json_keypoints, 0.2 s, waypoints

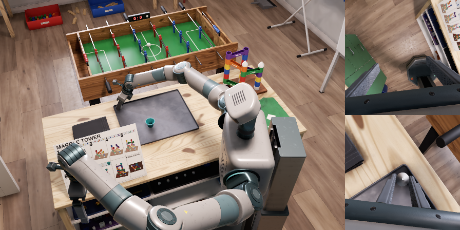R 705 -696 27, 39 -14 -91, -34 -94 0, 34. L 628 271 501, 0 0 -100, 0 -100 0, 128. Base. Camera 295 916 1610, 3 -70 -72, -100 -3 -2
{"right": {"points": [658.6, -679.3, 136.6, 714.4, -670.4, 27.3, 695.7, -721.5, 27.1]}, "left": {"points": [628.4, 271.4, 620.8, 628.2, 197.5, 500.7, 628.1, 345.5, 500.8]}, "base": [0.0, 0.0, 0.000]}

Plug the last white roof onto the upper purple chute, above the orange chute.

{"right": {"points": [658.9, -680.1, 137.8, 712.9, -675.7, 28.4, 697.6, -717.5, 28.3]}, "left": {"points": [628.6, 271.5, 620.6, 628.4, 197.4, 500.7, 628.3, 345.4, 500.6]}, "base": [-0.1, 0.0, 0.000]}
